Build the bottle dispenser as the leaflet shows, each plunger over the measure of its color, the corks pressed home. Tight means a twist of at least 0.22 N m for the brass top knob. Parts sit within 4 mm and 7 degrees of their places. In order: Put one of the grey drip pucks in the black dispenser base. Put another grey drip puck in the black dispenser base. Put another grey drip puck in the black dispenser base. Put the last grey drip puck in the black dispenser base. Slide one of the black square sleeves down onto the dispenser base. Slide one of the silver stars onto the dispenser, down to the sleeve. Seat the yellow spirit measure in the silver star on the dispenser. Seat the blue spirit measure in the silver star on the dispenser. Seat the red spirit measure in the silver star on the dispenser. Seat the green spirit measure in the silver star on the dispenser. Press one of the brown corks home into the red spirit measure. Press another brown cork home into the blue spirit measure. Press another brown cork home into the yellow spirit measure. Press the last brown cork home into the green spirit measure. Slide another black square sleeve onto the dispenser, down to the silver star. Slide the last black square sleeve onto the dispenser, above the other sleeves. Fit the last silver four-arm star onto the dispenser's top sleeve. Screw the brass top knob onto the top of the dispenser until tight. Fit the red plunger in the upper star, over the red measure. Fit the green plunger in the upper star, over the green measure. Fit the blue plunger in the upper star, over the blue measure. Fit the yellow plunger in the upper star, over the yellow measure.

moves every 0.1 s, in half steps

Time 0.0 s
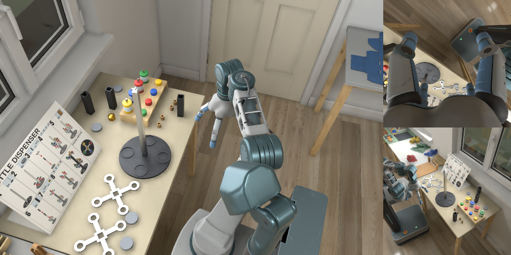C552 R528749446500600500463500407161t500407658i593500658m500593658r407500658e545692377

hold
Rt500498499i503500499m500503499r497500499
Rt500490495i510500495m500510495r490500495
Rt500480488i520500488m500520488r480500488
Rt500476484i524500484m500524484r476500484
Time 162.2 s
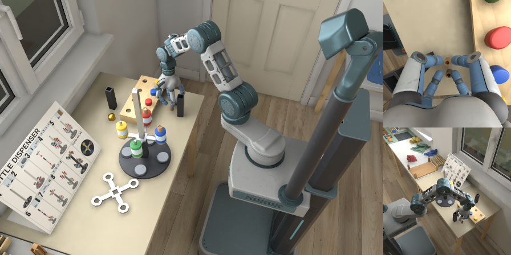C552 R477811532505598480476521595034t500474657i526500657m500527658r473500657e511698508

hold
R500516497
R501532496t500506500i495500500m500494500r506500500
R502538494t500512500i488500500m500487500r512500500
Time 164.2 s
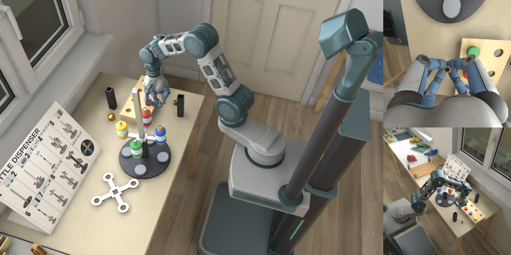C552 R462794514507599485446516583013t500485655i515500655m500517657r484500656e507690492

R441426449502462501500
R439430452502462501500i468500478m499463473r535500475e486496467
R435432456502462501500
R432436457503462500500
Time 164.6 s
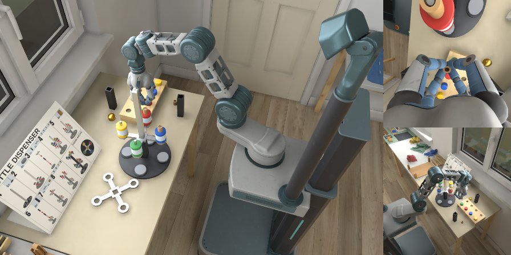C552 R448779504510599489425514565013t500485655i515500655m500517657r483500656e504688484

R430442450503462500500
R433444440500462500500
R443450427500462500500
R454456415501462498500
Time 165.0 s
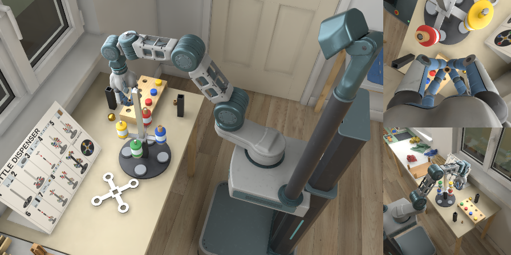C552 R435767490512599493410514542013t500485655i515500655m500517657r483500656e497691476

R467462402501464498500
R476466400501468498500
R487472409500474500500
R493480421500480500500
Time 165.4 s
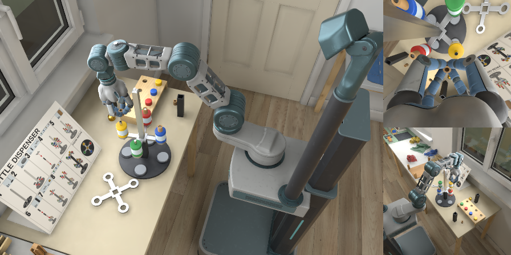C552 R431760470514599497403514521013t500485655i515500655m500517657r483500656e493691465

R497490441500486500500i469501479m499463473r535501474
R498496462500492500500
R500500482
R499500494t500520488i469501478m499463472r535501474
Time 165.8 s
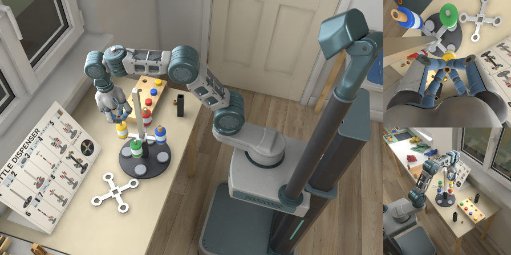C552 R430759463514599498402514516013t500485655i515500655m500517657r483500656e493690460

hold
Ri469501478m499463472r535501474
Ri469501479m499463473r535501474
R500502500502498501500i469501479m499463472r535501474
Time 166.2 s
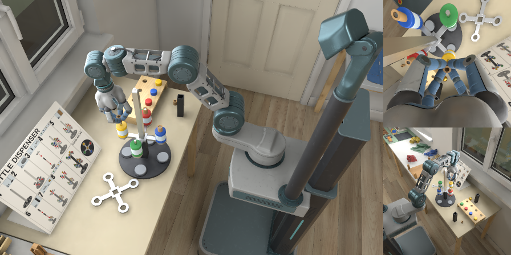C552 R430759463514599498402514516013t500485655i515500655m500517657r483500656e493690460

R502504501503498505500i469501479m499463472r535501474e517502514
R504506501505500509500i469501479m499463472r535501474e524500518
R506508502504500508500i469501479m498463472r535501474
R503510500i469501479m498463472r535501474
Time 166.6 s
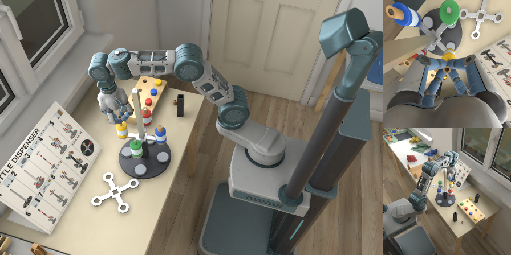C552 R431761463509600501402509516013t500485655i515500655m500517657r484500656e497690463

R500516497500500503500i469501479m498463472r535501474
R500514500i469501479m498463472r536501474
R502506501i469501479m498463472r536501474
Ri469501479m498463472r536501474
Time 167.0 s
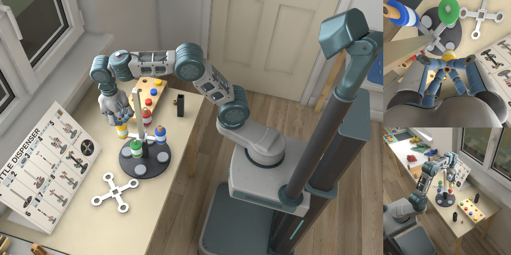C552 R431763463508600501402508516013t500485655i515500655m500517657r484500656e497689463

Ri469501479m498463472r536501474
Ri469501479m498463472r536501474
R500502500i469502479m498463472r536501474
R500510500i469502479m498463472r536501474
R500520500i469502479m498463472r536501474
R500524500i469502479m498463472r536502474
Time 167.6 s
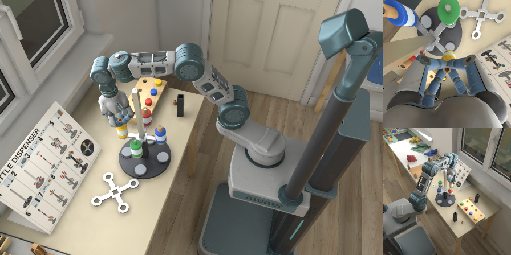C552 R431764463508600501402508516013t500485655i515500655m500517657r484500656e497690463

R500526500i469502479m498463471r536502473
R500526500i470502479m498463471r536502473
R502526501i470502479m498463471r536502473
R504524501t499519489i470502479m498462471r535502474
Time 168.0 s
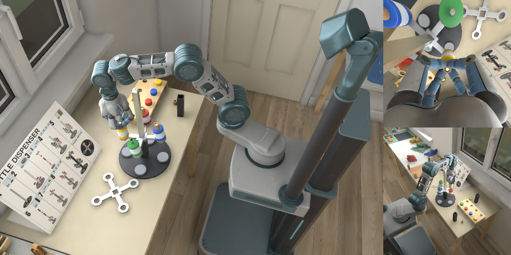C552 R430769463507600501401507516012t500485655i515500655m500517656r484500656e496690463

R504520501t500521487i467500476m500464474r534500475
hold
hold
R504506501
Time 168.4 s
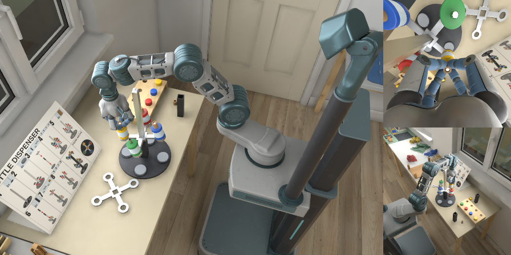C552 R430769463507600501401507515012t500486655i515500655m500517657r484500656e496690463

R504496501
R504488501
R503488503t500516491i475500484m500472482r527500483
R502490501t500506497i491500495m500490495r510500495
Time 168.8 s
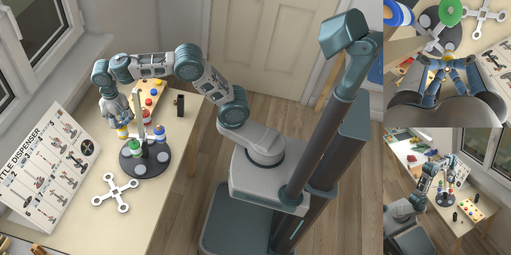C552 R431767463508600501402508516013t500485655i515500655m500517657r484500656e497690463

Rt500499500i501500500m500501500r499500500
Rt500497500i503500500m500503500r497500500
Rt500495500i505500500m500505500r495500500
Rt500492501i508500501m500508500r493500500
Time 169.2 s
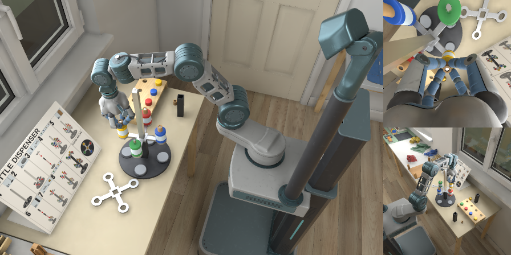C552 R431766463508600501402508516019t500482655i518500656m500520657r480500656e497690463

Rt500491502i508500501r493500501
Rt500494502m500504500
Ri503500501
hold
hold
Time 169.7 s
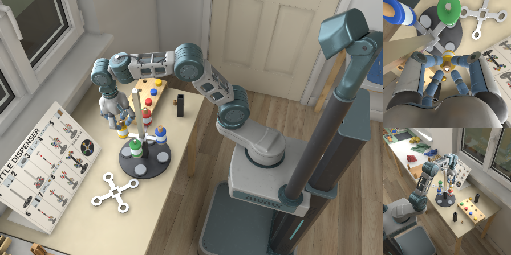C552 R431766463508600501402508516034t500474657i526500657m500526657r474500657e497690463

hold
R500484500
R499470504
R497470516
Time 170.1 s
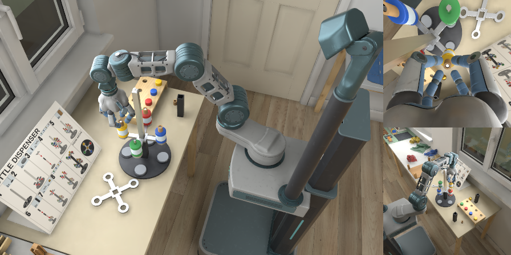C552 R431762464508600501402508516034t500474657i526500657m500526657r474500657e497689463

R495480535
R490490565
R490494590
R494500604500498500500
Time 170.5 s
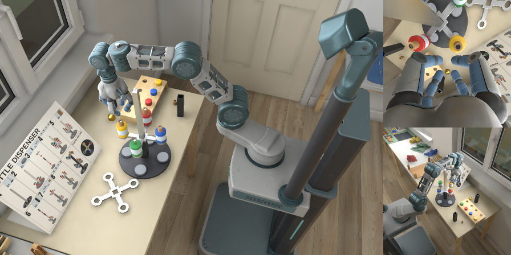C552 R429760479508600501402508515034t500474657i526500657m500526657r474500657e495691468

R501508605500498503500
R511518605500498503500
R521524603500498503500
R533536595500498503500
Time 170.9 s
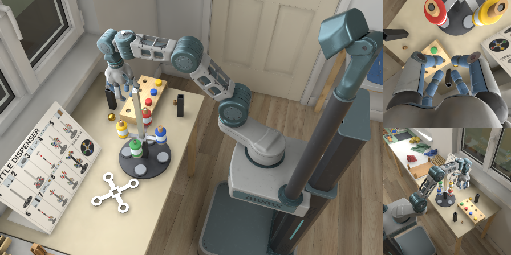C552 R432764501507600500401506514034t500474657i526500657m500526657r474500657e496694478

R544544585500496503500
R553550577500496503500
R559554570500498503500
R564558564500498503500
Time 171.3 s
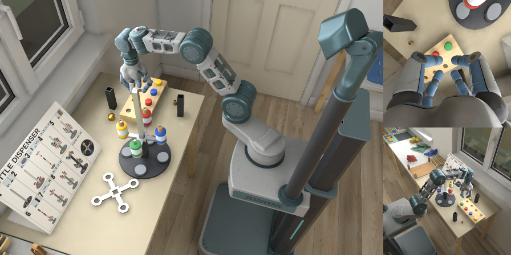C552 R444775517505600501401505511034t500474657i526500657m500526657r474500657e503692488

R569560557499498504500
R570564550499498504500e546496538
R570564547500496503500e542500537
R571566546
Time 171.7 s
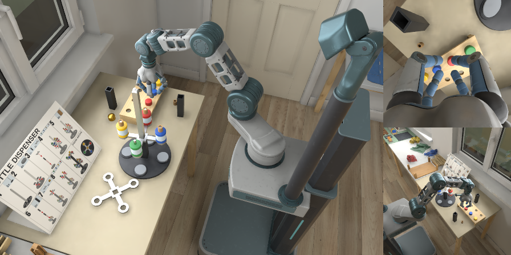C552 R458789528503600500400503509034t500474657i526500657m500526657r474500657e512691496

R574566543500498503500
R573568540500498503500
R572566536500498503500
R563562531499498502500
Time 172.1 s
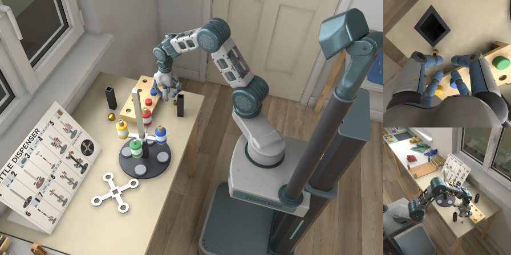C552 R474804536501600500400501508034t500474657i526500657m500526657r474500657e518692503

R554552526
R539538519
R525528510502500501500
R512514505
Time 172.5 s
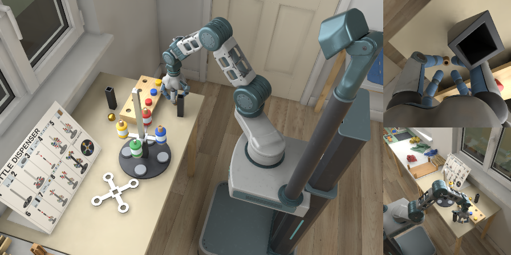C552 R481812540500600500400500507034t500474657i526500657m500526657r474500657e521695508

hold
hold
hold
R501514498
R501526498t500506500i494500500m500495500r505500500
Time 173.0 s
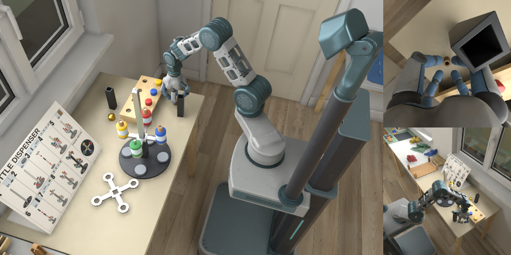C552 R481813540500600500400500507034t500474657i526500657m500526657r474500657e521695509

R498530499t500512500i488500500m500489500r512500500
R497526500499498502500t500512500i488500500m500489500
R500518500t500502499i496500499m500497499r504500499
R502506501500500500500t500510495i484500492m500484492r516500492
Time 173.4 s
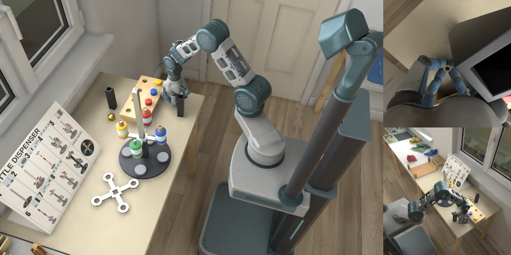C552 R481818539500600500400500506015t500484658i517500658m500518658r483500658e519698511

Rt500519488i471500480m500471481r528500481
Rt500525484i464500473m500464474r536500474
Rt500523485i465500474m500465475
Rt500522486r534500475
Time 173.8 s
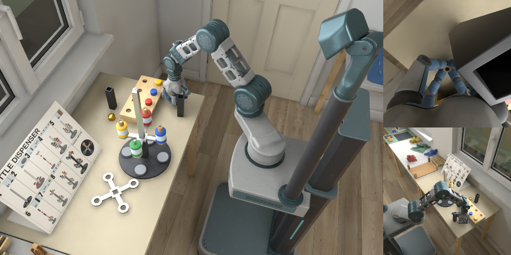C552 R481818540500600500400500507012t500486656i515500656m500516656r485500656e518698511

hold
hold
R500478500500502500500
R500454497500504500500
R500426490500506500500
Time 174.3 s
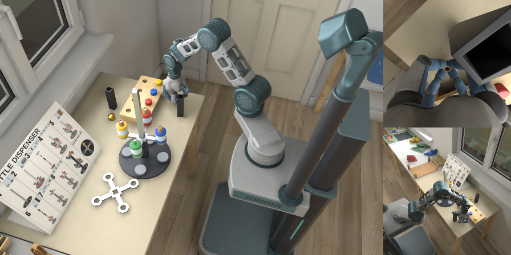C552 R481813539500600500400500508012t500486656i515500656m500516656r485500656e520696509

R500408482500508500500
R499398473500510500500
R499398463498512499500
R498402452498514499500
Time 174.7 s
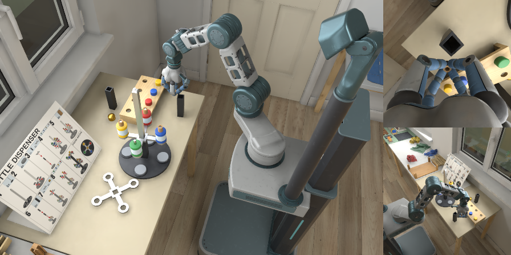C552 R481793534499600500401499515011t500486656i515500656m500516656r485500656e529685500

R497408443498514499500
R498414433498514499500e541472451
R496418427498514499500e542476452
R498424421498514499500
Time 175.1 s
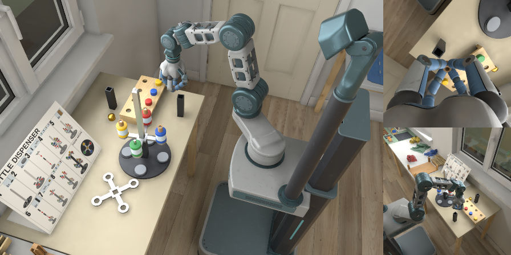C552 R481774521499600500403499525011t500486656i515500656m500516656r485500656e538678489

R496428414498516499500
R496434411498516499500
R496438408498516499500
R496440408498516499500
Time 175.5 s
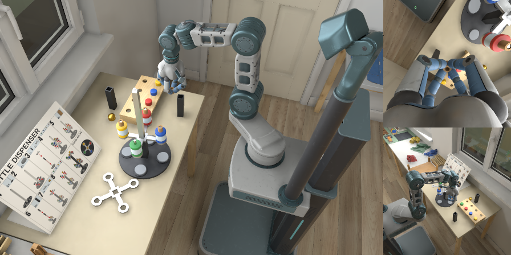C552 R480760502499600500407499536011t500486655i515500656m500516656r485500656e546675478

R495442405498516499500
R494442404498518499500
R492442406498518499500
R491440407498516499500
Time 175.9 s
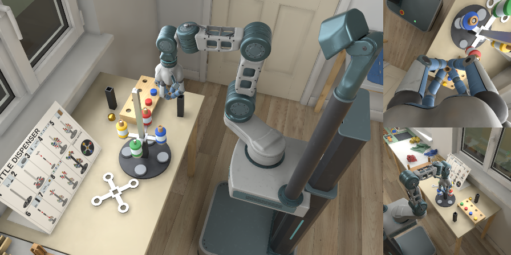C552 R479749485499600500412499547011t500486655i515500656m500516656r485500656e550675472

R491438407498516499500
R488438407500518497500
R483440408500518497500
R476440410498516499500
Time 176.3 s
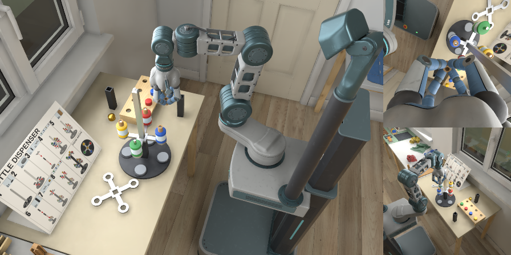C552 R477736466500600500418500557011t500486655i515500656m500516656r485500656e548675467

R471440413500516500500e454498477
R455442419500516500500
R441452427500516500500
R424480438498514499500
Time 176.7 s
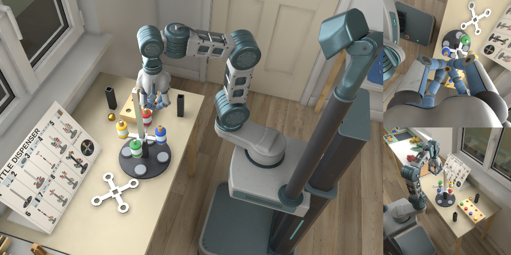C552 R467722447500600500426500568011t500486655i515500656m500516656r485500656e536675461

R418508458500514500500
R423546477500512500500
R436578486499512502500
R454596493499512502500
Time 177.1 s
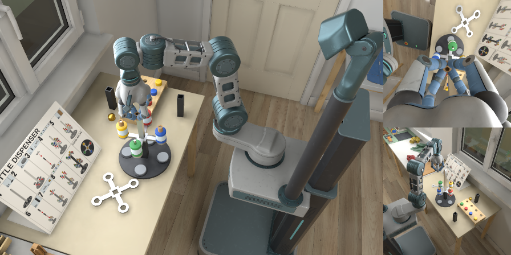C552 R452730440501600500433500575011t500486655i515500656m500516656r485500656e521676455

R470604499499512502500t500521487m500465474
R482602500500510503500
R490594500500508503500
R496574502500506503500
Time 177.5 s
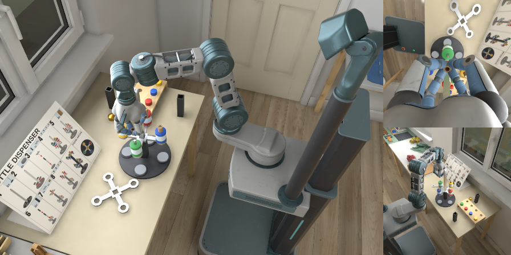C552 R448749440501600500439500579011t500486656i515500656m500516656r485500656e517678454

R499554502499506502500
R500530500
hold
hold
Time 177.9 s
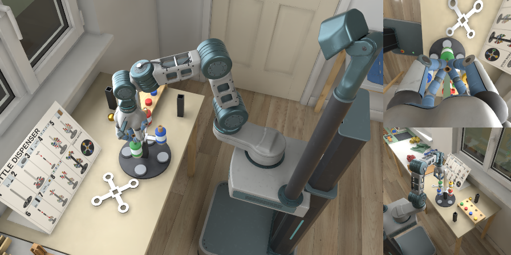C552 R447759440500600500441500581011t500486656i515500656m500516656r485500656e516678454

hold
R500502500503500505500
R500502500506500508500
R503502500508500509500
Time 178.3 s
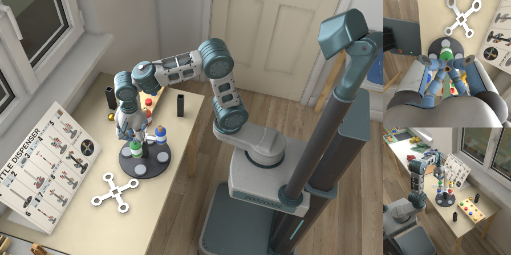C552 R447759440497600502441497581011t500486656i515500656m500516656r485500656e517678454

R502504501508500512500
R502508501
R500510500503500505500
R500514500502500501500
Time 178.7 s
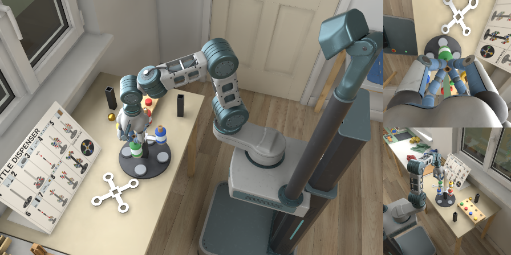C552 R447761440491599506442490581011t500486656i515500656m500516656r485500656e520677453

R500516500
R502512501
hold
R500506503
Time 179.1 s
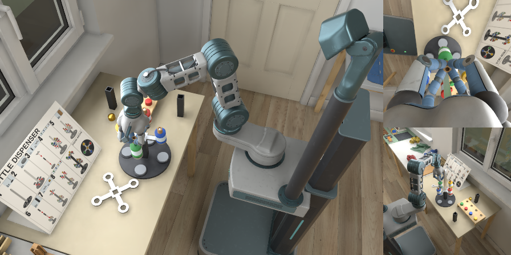C552 R447762440491599506442490581011t500486655i515500656m500516656r485500656e520677453

hold
hold
R500498503
R500490503
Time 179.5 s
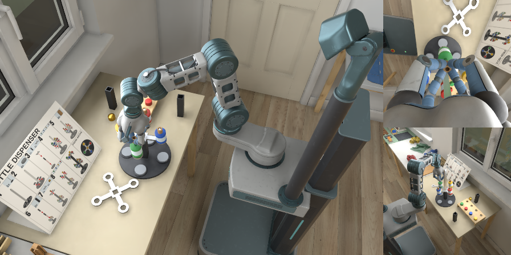C552 R447762440491599506442490581011t500486656i515500656m500516656r485500656e520677453

R499484502
R499482502
hold
R500496500
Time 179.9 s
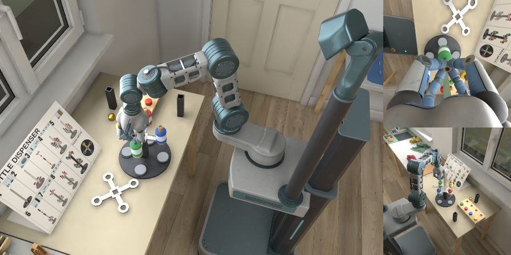C552 R447759440491599506442490581011t500486656i515500656m500516656r485500656e521677453

Rt500520488i465499474r534499475
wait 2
R501502498502500504500
R503504500502500510500
R503508500502500510500
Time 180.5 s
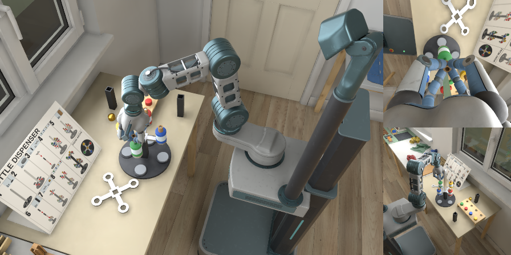C552 R447759440488599507442487581012t500485656i515500656m500516656r485500656e522676454

R503512500502500507500
R500516500
R502516501
R500512503
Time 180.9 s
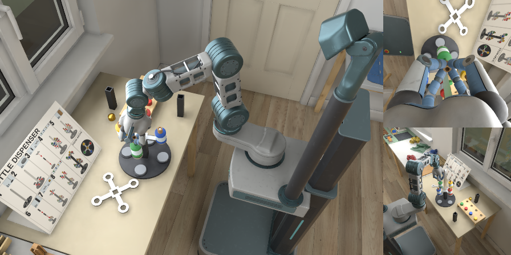C552 R448762440485599508442485580011t500486656i515500656m500516656r485500656e523676454

hold
hold
R500498503e499502507
R500490503
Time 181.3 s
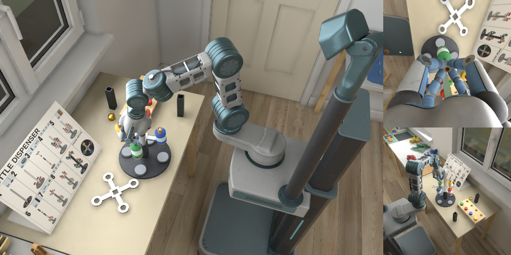C552 R448762440485599508442485580012t500485656i515500656m500516656r485500656e523676454

R500484503
R500484500
R498490499
hold
